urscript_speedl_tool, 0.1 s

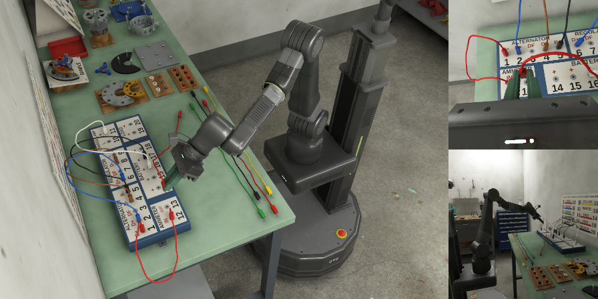R -176 1000 780, -63 72 -28, -38 3 93, 11. Base. Camera 1146, -1 74 67, 100 1 0

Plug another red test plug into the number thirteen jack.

speedl(in_tool([-0.137, 0.002, 0.139, 0.05, 0.09, -0.09]), a=5)
rq_move(255)
set_base([0.000, 0.000, 0.00])
